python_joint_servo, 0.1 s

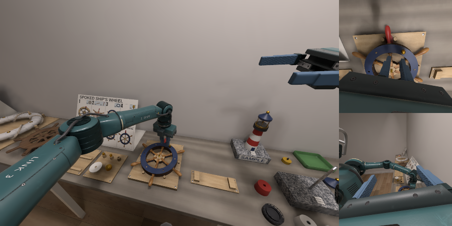R joints 48 46 14 108 -54 86 -26, 373 -247 486, 19 98 -7, 97 -18 13, 110. L joints 85 3 -95 53 -91 83 20, 567 11 75, 0 0 -100, -50 -87 0, 24. Torso joints 382. Base. Camera 120 -3 526, 86 -2 -51, -2 -100 0
right.servo_j([0.834, 0.806, 0.243, 1.892, -0.947, 1.503, -0.453])
right.gripper.move(0.110)
left.servo_j([1.482, 0.053, -1.653, 0.916, -1.589, 1.446, 0.346])
left.gripper.move(0.024)
torso.move(0.382)
base.move(0.000, 0.000, 0.000)

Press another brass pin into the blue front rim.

left.servo_j([1.498, 0.235, -1.654, 1.135, -1.593, 1.449, 0.469])
